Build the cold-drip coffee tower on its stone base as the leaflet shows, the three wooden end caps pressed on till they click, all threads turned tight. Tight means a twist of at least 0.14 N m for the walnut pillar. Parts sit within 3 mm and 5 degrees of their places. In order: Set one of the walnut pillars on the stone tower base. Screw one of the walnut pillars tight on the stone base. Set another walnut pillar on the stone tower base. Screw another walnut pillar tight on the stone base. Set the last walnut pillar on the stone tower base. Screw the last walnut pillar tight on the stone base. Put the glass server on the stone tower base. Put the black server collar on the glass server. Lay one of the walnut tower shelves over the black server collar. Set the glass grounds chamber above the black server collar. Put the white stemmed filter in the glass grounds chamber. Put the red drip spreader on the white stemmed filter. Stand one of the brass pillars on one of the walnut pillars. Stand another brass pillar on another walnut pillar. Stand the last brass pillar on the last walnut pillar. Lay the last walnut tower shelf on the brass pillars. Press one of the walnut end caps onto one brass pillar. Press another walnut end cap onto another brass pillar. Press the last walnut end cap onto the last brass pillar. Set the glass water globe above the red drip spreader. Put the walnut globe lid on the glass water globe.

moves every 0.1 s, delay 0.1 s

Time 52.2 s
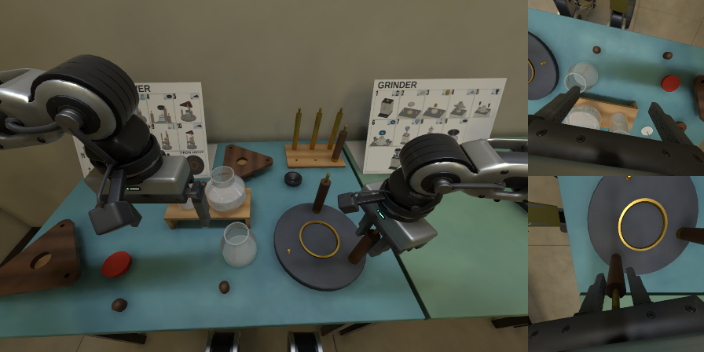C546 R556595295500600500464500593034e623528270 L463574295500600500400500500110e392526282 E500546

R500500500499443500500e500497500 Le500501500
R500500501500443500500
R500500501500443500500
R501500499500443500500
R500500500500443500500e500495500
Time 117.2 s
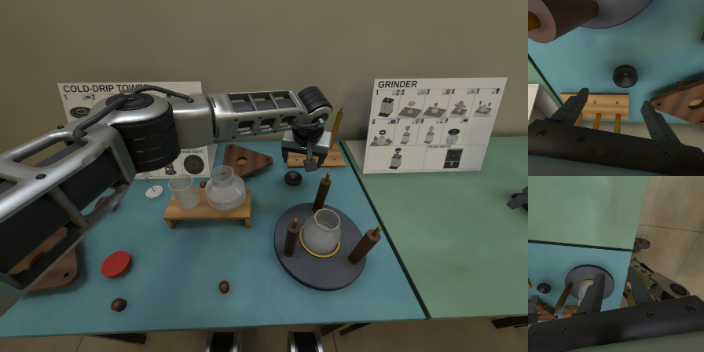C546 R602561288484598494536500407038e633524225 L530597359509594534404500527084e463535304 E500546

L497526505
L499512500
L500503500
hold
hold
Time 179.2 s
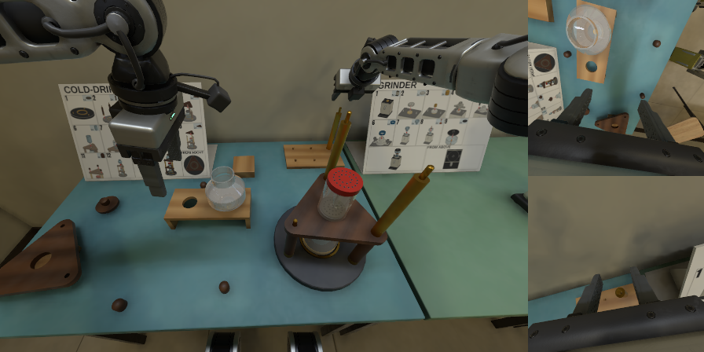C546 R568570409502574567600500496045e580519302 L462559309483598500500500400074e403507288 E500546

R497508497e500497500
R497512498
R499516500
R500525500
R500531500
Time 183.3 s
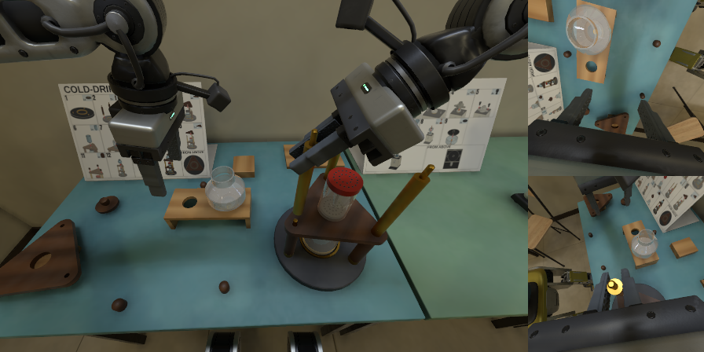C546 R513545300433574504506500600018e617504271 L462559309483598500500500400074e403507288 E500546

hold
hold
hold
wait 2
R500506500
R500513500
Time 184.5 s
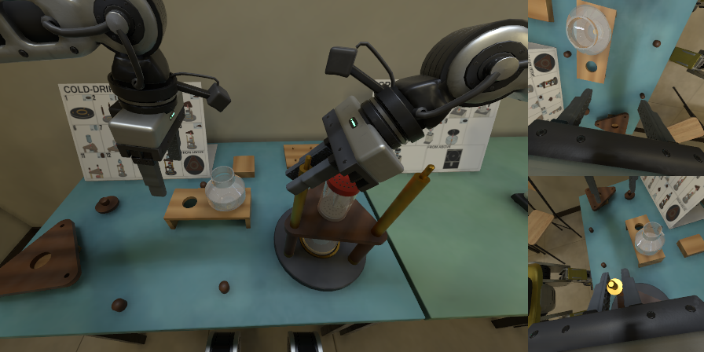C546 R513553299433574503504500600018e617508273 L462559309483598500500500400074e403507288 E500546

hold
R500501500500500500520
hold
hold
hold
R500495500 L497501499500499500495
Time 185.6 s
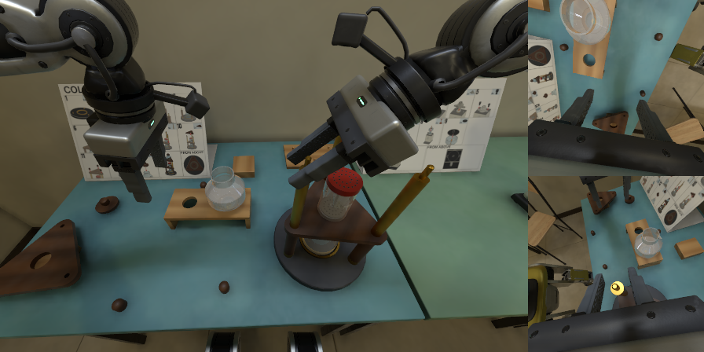C546 R513545299433574503504500600038e617505271 L453562306485599500502500400069e394510281 E500546

R506475502500499499500 L447525484500498498500
R517481505500500497500 L447525484
R532487510500500495500 L447526484500498498500
R547490515500500493500 L447526483500498498500
R557492518499500491500e514507480 L447525482500498498500
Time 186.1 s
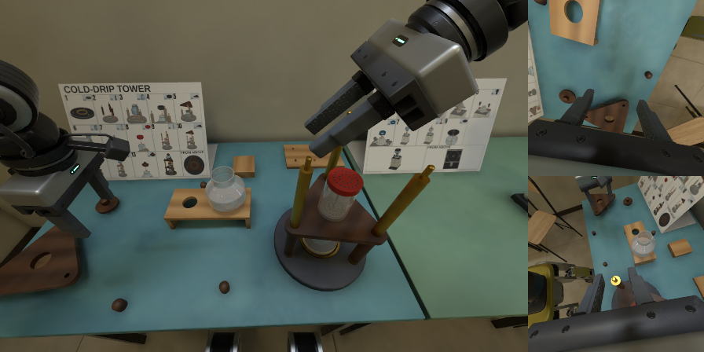C546 R521534301436577503504500600038e619504268 L424576298489599500505500400069e376524252 E500546

R561493519499500491500e511505482 L448525483500497497500
R562494519500500490500 L447526483500496496500e502514447
R563496519500500489500 L447526483500496496500
R563498520499500488500 L449527483501497497500
R563499520499500487500 L452528483501497497500
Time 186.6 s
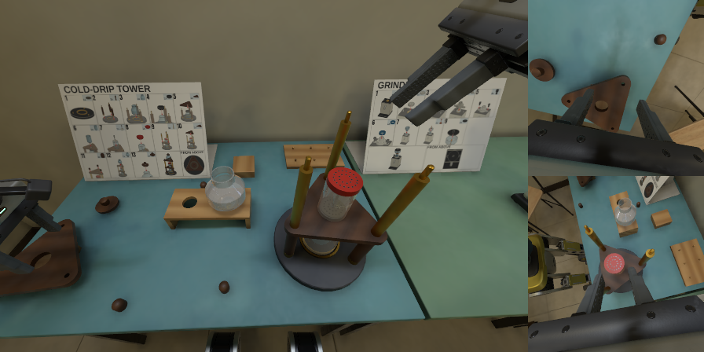C546 R553530311450586502504500600038e625507259 L396590289496600499511500401069e374532222 E500546

R563501521500500485500e498495501 L460527487501497497500
R564502522500500482500 L474524491
R564507523499500476500 L487517496
R564514523499500469500 L496507499500500500500
R554518520499500468500 L499501500
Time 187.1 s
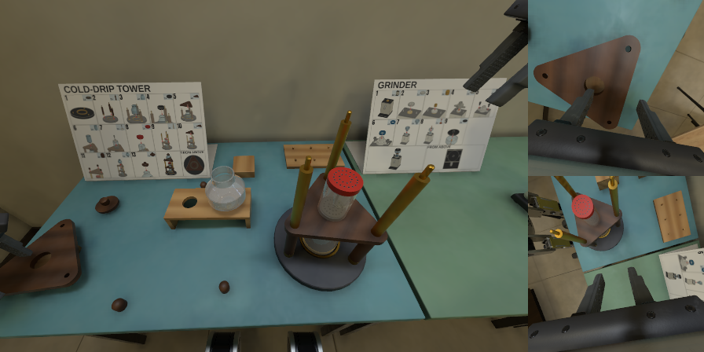C546 R587530322477597501504500600038e624506260 L378603283500600500514500401069e376532212 E500546

R538520514499500472500e493494509 L500500500
R522517509499500481500
R509509504500500491500
hold
hold
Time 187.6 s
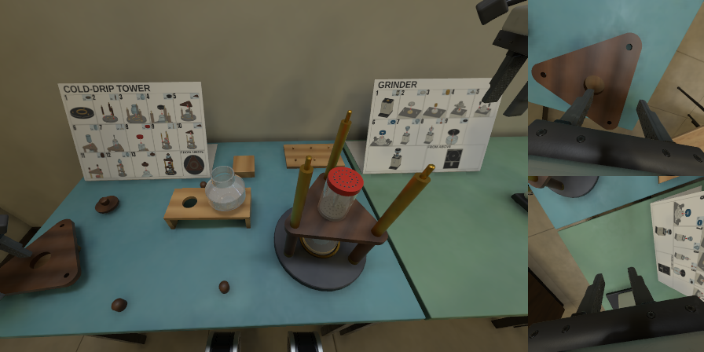C546 R604538328517599499504501600038e621503264 L378603283500600500514500401069e376532212 E500546

hold
L501510501
L502520501
L501523501e498501509
L500521500e499503507
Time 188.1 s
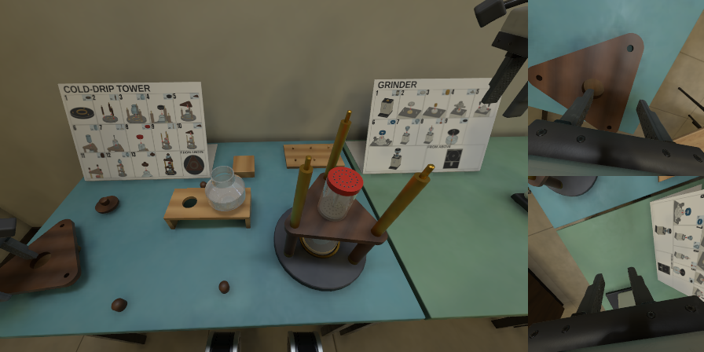C546 R604538328517599499504500600038e621504264 L378607283500600500514500401069e375532214 E500546

L500513500
hold
hold
L500499500500500500460
L500500500500500500460
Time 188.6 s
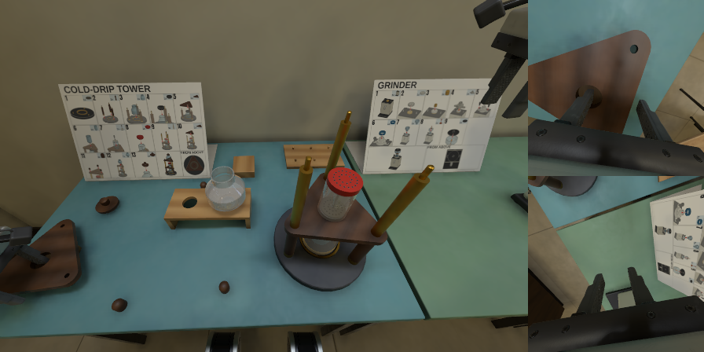C546 R604539328517599499504500600038e621504264 L378613283500600500514500401069e375533216 E500546

L500500500500500500460
L500500500500500500490
L500500500500500500490
L500500500500500500490
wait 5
L503485500500501500500
L508469500500503500500
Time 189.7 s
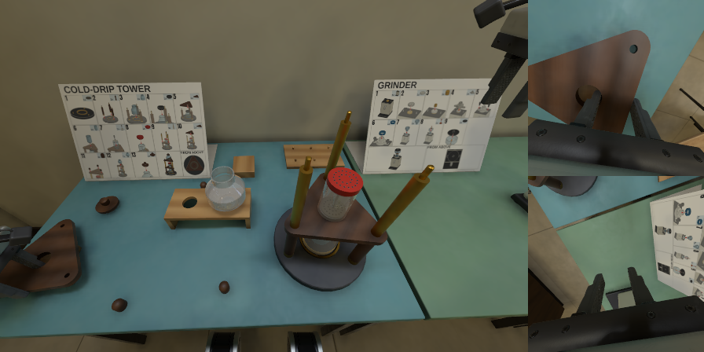C546 R604539328517599499504500600038e621504264 L378613283500600500514500401047e375533216 E500546

L522458501500504500500
L535454502500504500500
L544454502500503500500e499502503
L549457502500502500500e497503513
L551460502
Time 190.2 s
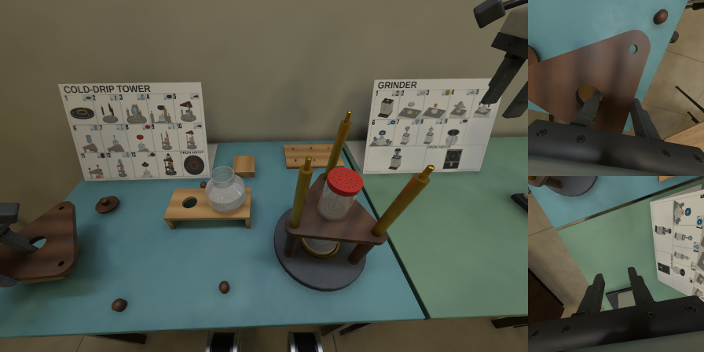C546 R604539328517599499504500600038e621504264 L392592283500600500508500400047e375533213 E500546

L553462502500501499500
L554463502500501499500
L555464502
L556465503499501499500
L556466503
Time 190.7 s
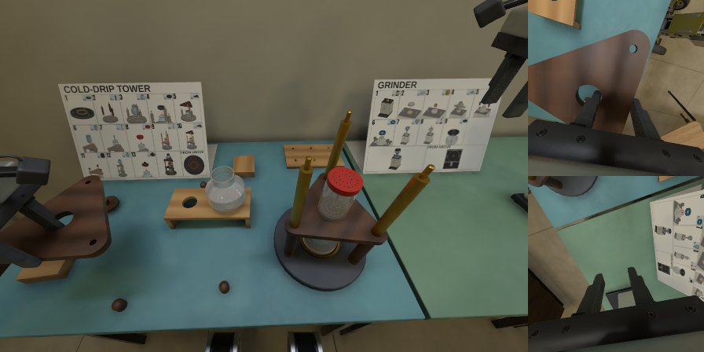C546 R604539328517598499504500600038e621504264 L420571284500600500506500400047e373529231 E500546

L557467503500501500500e514468565
L558468503e523461564
R501500500 L559470504500501499500e532459560
L560471505
L560473506500502499500
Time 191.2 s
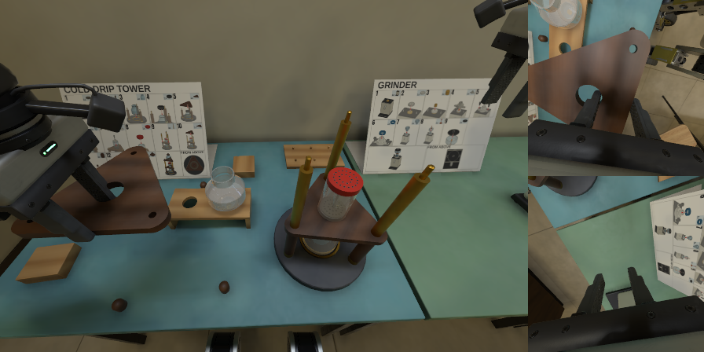C546 R605539328517598499504500600038e621504264 L450554286499600500504500400047e383511265 E500546

L561474506
L562476507500502499500e556467536
L563478508500502499500e559470529
L564481509500502499500e561476524
L564484509500503499500e562482519
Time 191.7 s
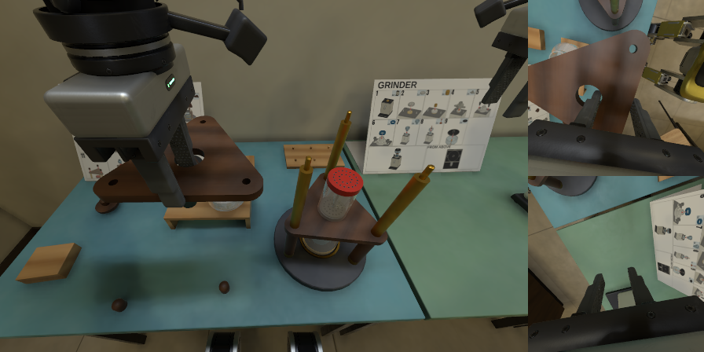C546 R605539328517598499504500600038e621504264 L482541289499600500500500400047e411493287 E500546

L564486510501503499500e562486514
L564487511501503499500e563490510
L565488512501503499500e564493505
L564491512501504499500e563497500
L558495510501504499500e558501496
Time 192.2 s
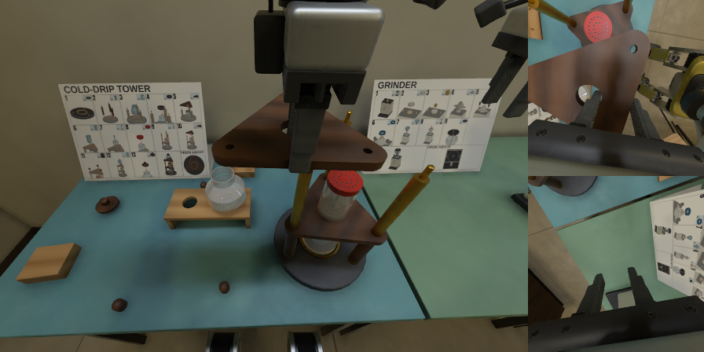C546 R605539328517598499504500600038e621504264 L516533294499600499495499400047e445486294 E500546

L549499508501503499500e549503494
L531506506501502499500
L515511504501502499500
L505509503
hold
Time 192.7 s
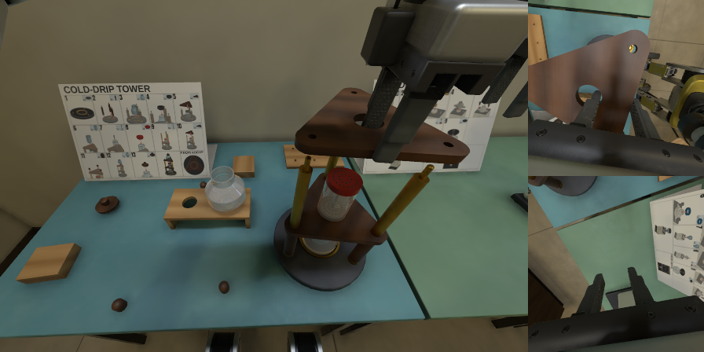C546 R605539328517599499504500600038e621504264 L537534297500600500489500401047e466488292 E500546

hold
hold
L500505500
L500512500
L500515500
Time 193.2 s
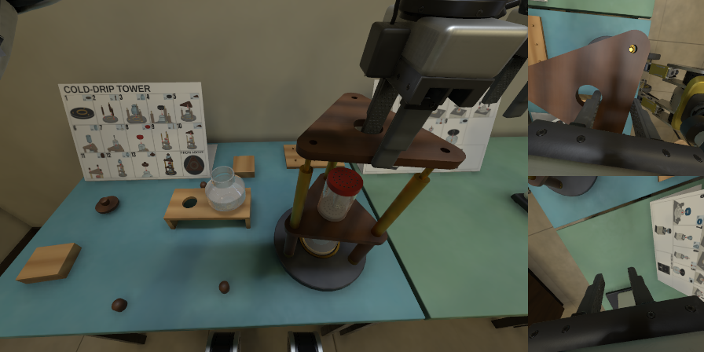C546 R605539328517599499504500600038e621504264 L537537298500600500488500401047e466489293 E500546

L500514500
L500514500
L499513500
L500507500
hold
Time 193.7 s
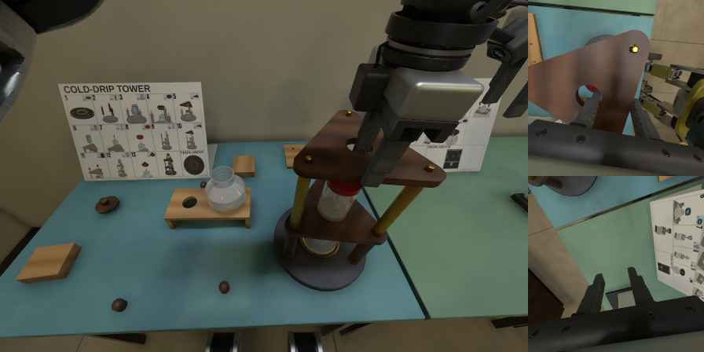C546 R605539328517599499504500600038e621504264 L537545298500600500489500401047e465492295 E500546

hold
L500500500
L500500500500500500519
hold
hold
hold
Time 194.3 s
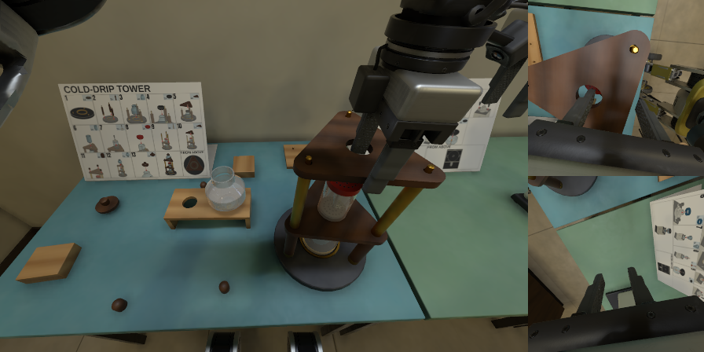C546 R605539328517599499504500600038e621504264 L537545298500600500489500401066e465492295 E500546

R501499500
R508496500 L500494500
R519493500 L499487499
R535491500 L493481492500502498500
R546492500 L484481485499503497500
R538500500 L471488478499504496500
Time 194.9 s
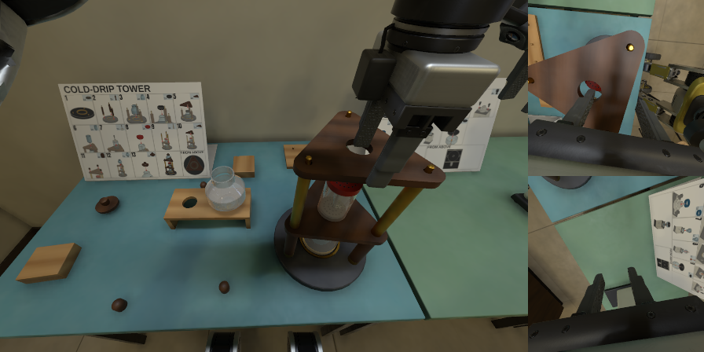C546 R613536328517599499504500600038e622504263 L536540296501600500487500401066e463490294 E500546

R524508500 L460497475499506495479
R510508501 L450503478499505495500
L444507483499504496500e437507499
R500500500 L441512488498504497500e436512495
L443517491498503497500
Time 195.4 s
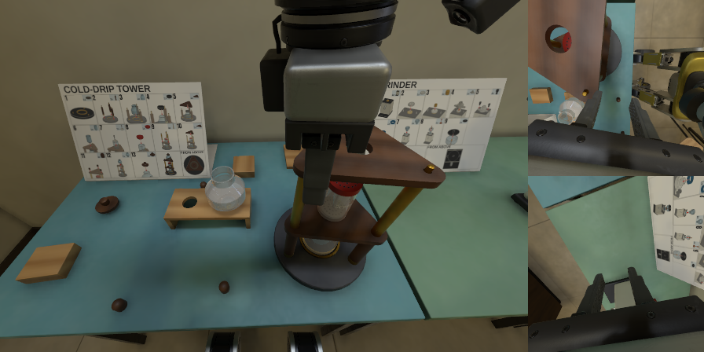C546 R625538329517599499504500600038e623506261 L514538285510600499479501402045e437490295 E500546

L450528493499502498500
L458541494499502499500
L468551496499502499500
L476556497499502499500
L483558497499502499500e481532498
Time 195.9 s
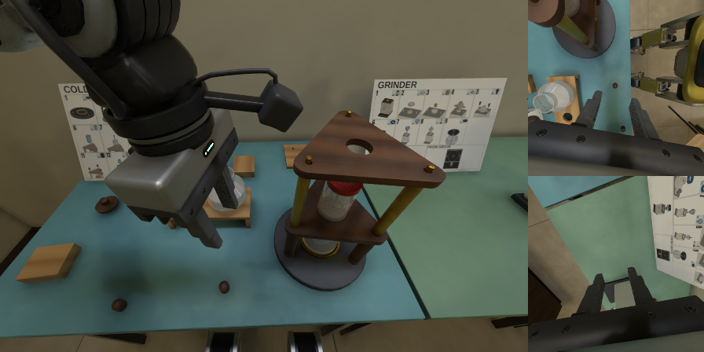C546 R625537328517599499504500600038e623506261 L489556282514599497475500403045e409504292 E500546

L487559498
L491560499500501499500
L494561499
L496559499
L497556500e500532501
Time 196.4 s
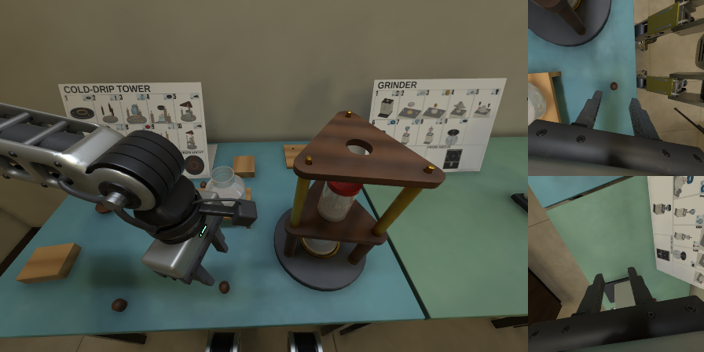C546 R625538328517599499504500600038e623506261 L482589281516599495472499404045e403524292 E500546

L498546500500501499500e503524500
L499534500
L500518500
hold
hold
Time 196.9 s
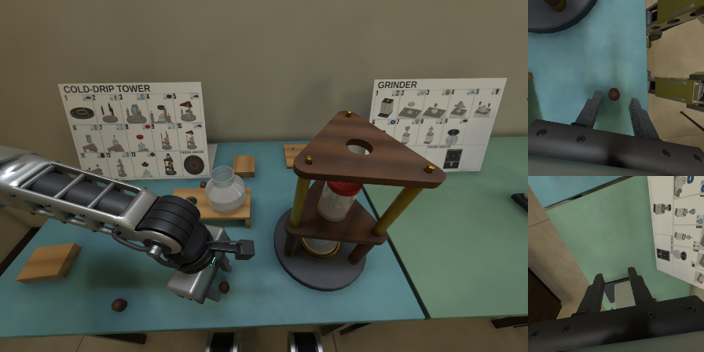C546 R625537328517599499504500600038e623506261 L481610280517598494471499404045e403536292 E500546

hold
hold
L500505501
L500511502
L500513501
L500512500
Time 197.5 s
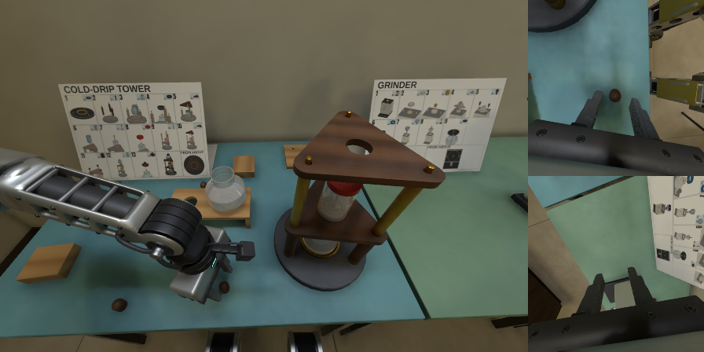C546 R625537328517599499504500600038e623506261 L482613281517598495471500404045e404537292 E500546

L500515500
L500518500
L500513500
hold
hold
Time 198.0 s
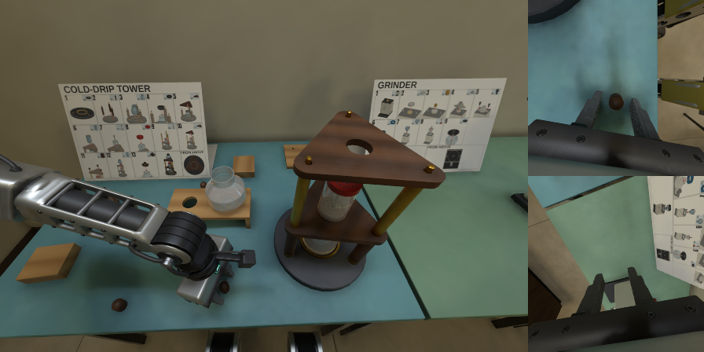C546 R625537328517599499504500600038e623506261 L482620281517598495471500404045e405542291 E500546

L500499500501500500460
L500500500500500500460
L500500500500500500460
L500500500500500500479
hold
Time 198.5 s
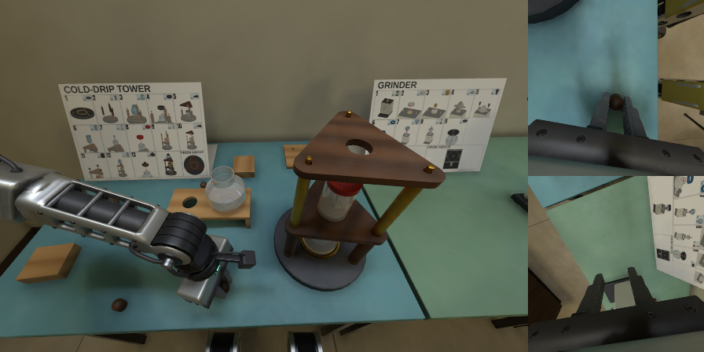C546 R625537328517599499504500600038e623506261 L482620281517598495471500404020e405542292 E500546

hold
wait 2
L500485501500499500500
L501468502500498500500
L504452506500497500500e498471503
L507443510500496500500e502463505
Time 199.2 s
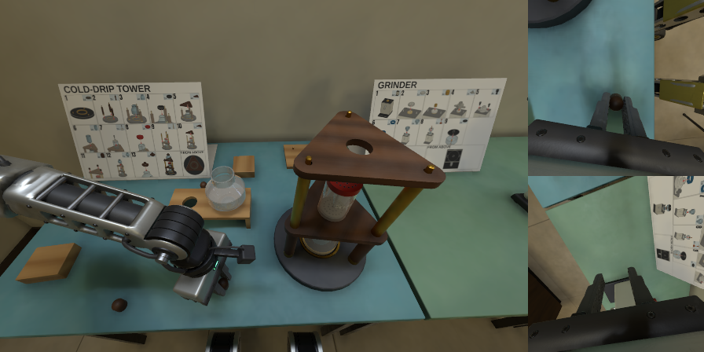C546 R625537328517599499504500600038e623506261 L482614281517598495473500404020e404539291 E500546

Re500499498 L510440514
R500500500 L512441517499498500500
L515442521
L516443524
L519444526
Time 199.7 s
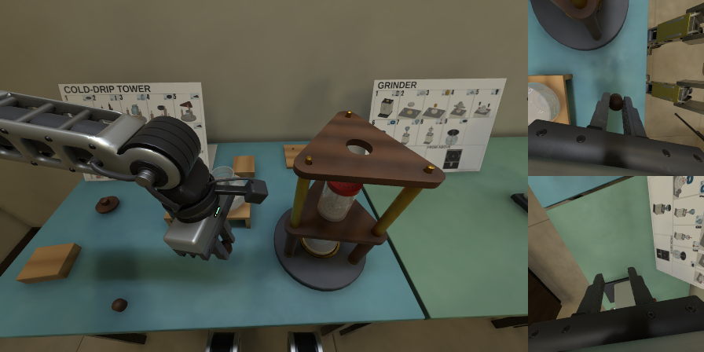C546 R625537328517599499504500600038e623506261 L487582289517598496478500403020e406520294 E500546

L521446527
L524448529500498500500
L527450530501497500500
L532454530501495500500
L537459530500492500500
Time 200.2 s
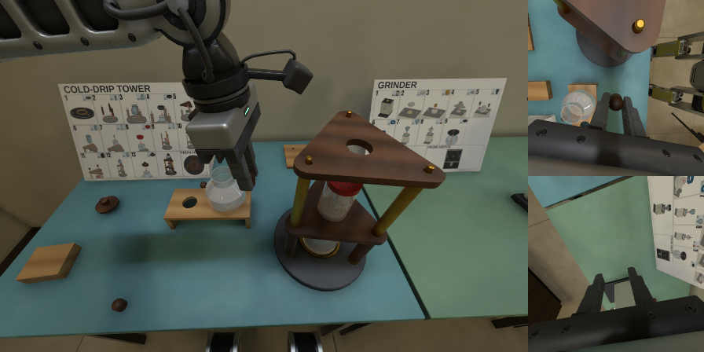C546 R625538328517598499504500600038e623506261 L499553304517598496480500402020e418506297 E500546

L543465531500489500500e549478505
L548471531501487500500e554480502
L552478530501484500500e558485499
L554485529501482500500
L550492527501483500500
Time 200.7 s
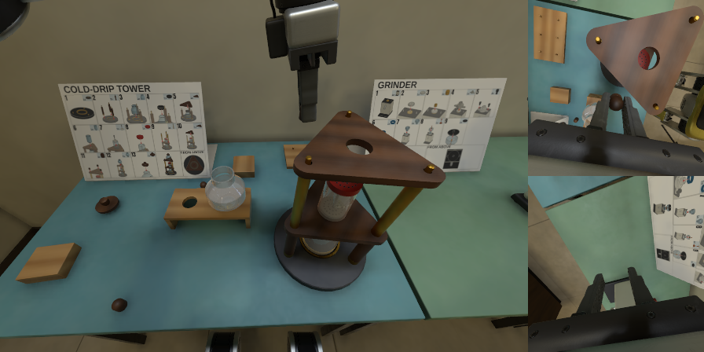C546 R625537328517598499504500600038e623506261 L523535320517599499501499400020e446496299 E500546

L542498523501485499500
L526506515502490499500
L511513507502495500500
L503511503
L501505501500499500500
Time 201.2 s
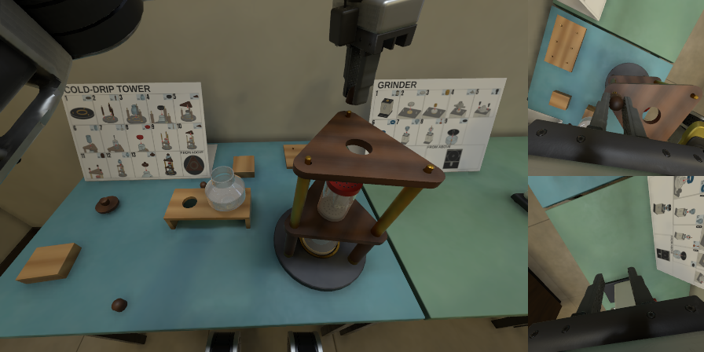C546 R625538328517599499504500600038e623506261 L541535329517599504522500403020e468497296 E500546

hold
hold
L499507500
L500515500
L500518501
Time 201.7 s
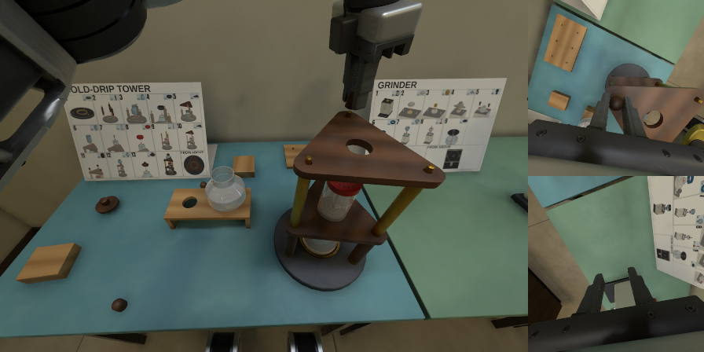C546 R625538328517599499504500600038e623506261 L541537329517599504523500403020e468498297 E500546

L500516500
L499512500
hold
hold
hold
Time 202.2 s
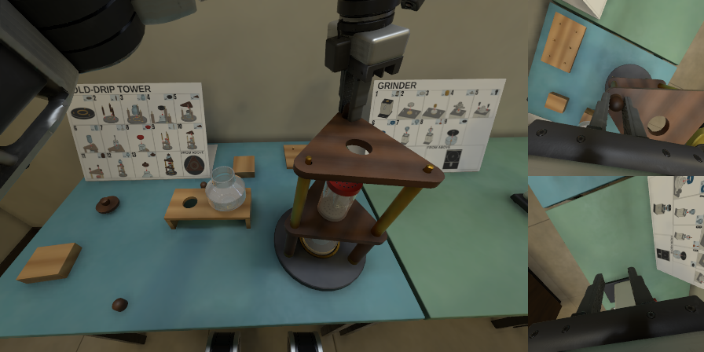C546 R625538328517599499504500600038e623506261 L541542330518598505524501403021e467500299 E500546

hold
L500502500
L500497500
L500496500
hold
hold
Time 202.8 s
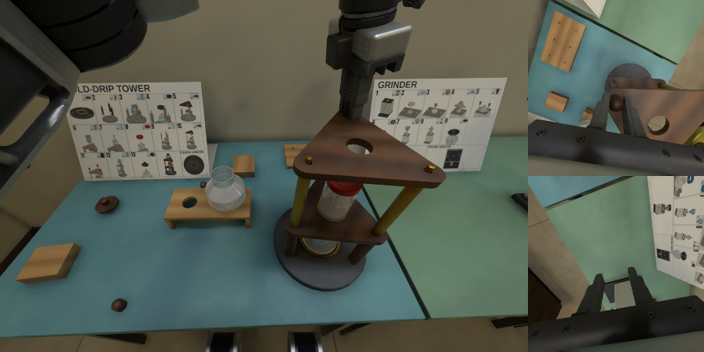C546 R625538328517599499504500600038e623506261 L541541329516599504523500403020e467499298 E500546

hold
L500501500
L500503500500500500517
hold
hold
hold
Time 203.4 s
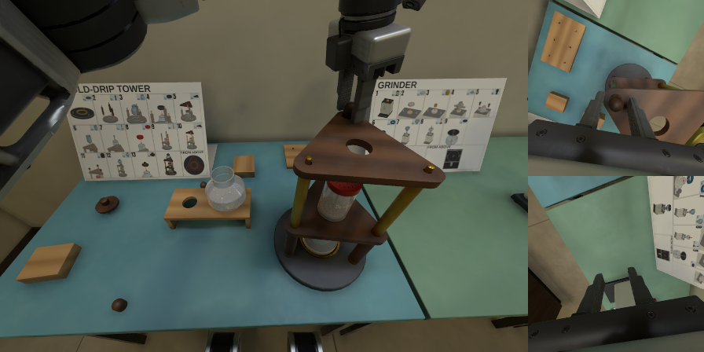C546 R625537328517599499504500600038e623506261 L541542330517599504523500403037e467500298 E500546

L500498500
L500487500
L498476500
L489481503500501500500
L478495506500503500500
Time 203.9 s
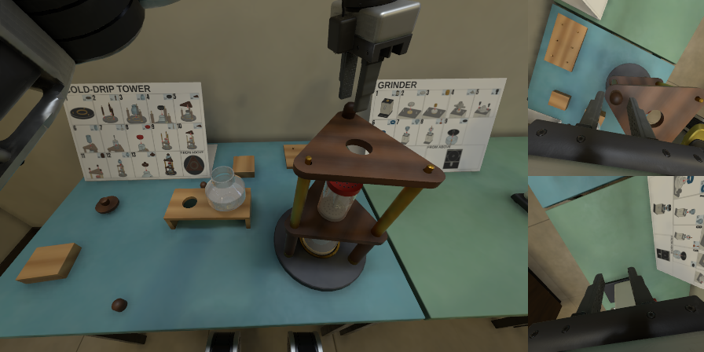C546 R625538328517599499504500600038e623506261 L540535330517599504523500403037e468497297 E500546

L461509512500503500500
L448518515499503500500
L442522516499503499500
L442525516500502500507
L442527516
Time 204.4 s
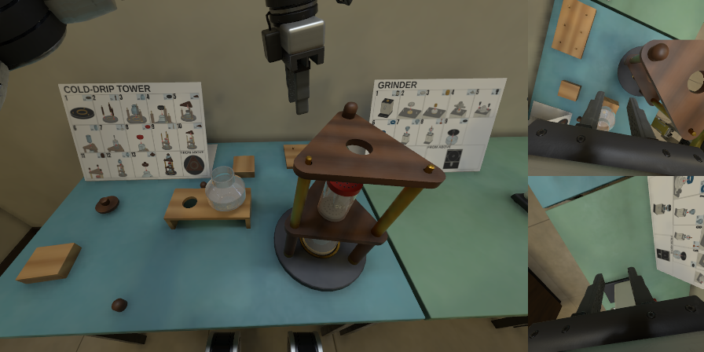C546 R625538328517599499504500600038e623506261 L516542337518598503518500402037e447500301 E500546

L442528516500502500500
L443530516e456516494
L445532517499502501500
L447535516
L449539515500501500500
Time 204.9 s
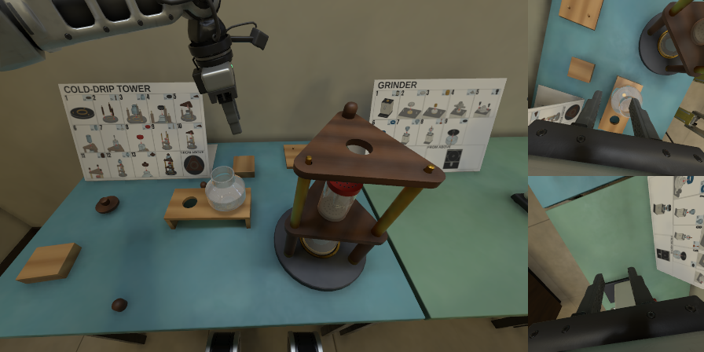C546 R625538328517599499504500600038e623506261 L485559346517598502515500401044e422509300 E500546

L452543514
L456546514500501500500
L462551513
L467555511500502501500
L474559508
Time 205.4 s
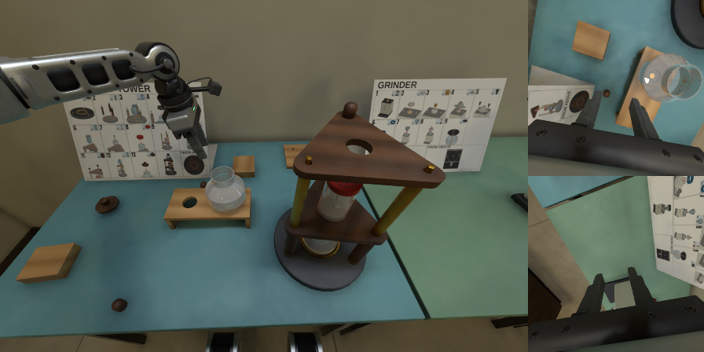C546 R625538328517599499504500600038e623506261 L462584353518598502513499401044e409523295 E500546

L481559506501502500500
L489550504e503520501
L495536502500501500500
L499519500
hold
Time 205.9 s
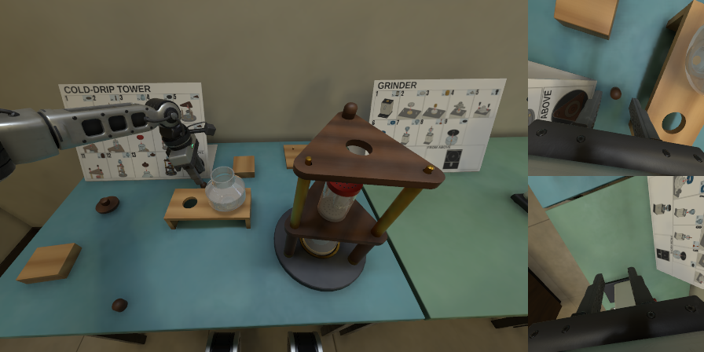C546 R625538328517599499504500600038e623506261 L454610355517598501510499400044e409535295 E500546

hold
hold
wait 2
L501505500
L501511500
L501513500
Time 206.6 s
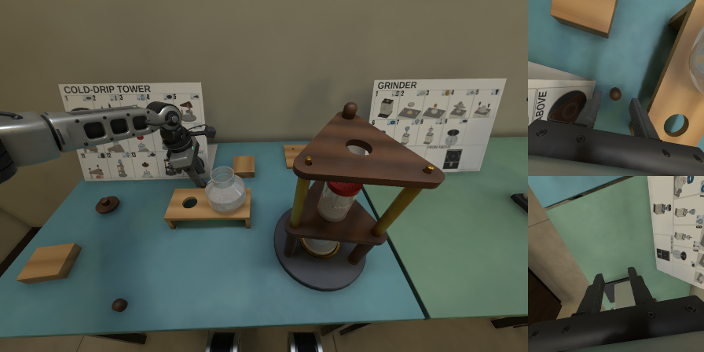C546 R625538328517599499504500600038e623506261 L455611355517598501510500400044e409536296 E500546

L501512500
L501515500
L500519500
L499513500
hold
